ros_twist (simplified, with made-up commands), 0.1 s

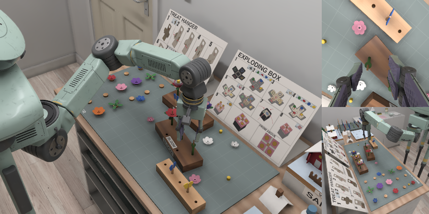R 627 -217 146, 0 1 -100, -61 79 1, 44. Base. Camera 78 -826 955, 44 62 -65, 82 -57 1

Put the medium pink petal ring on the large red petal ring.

twist: {linear: {x: -0.048, y: -0.144, z: -0.089}, angular: {x: -0.04, y: 0.03, z: -0.69}}
gripper: {position: 0.044}
cmd_vel: {linear: {x: 0.000, y: 0.000}, angular: {z: 0.00}}
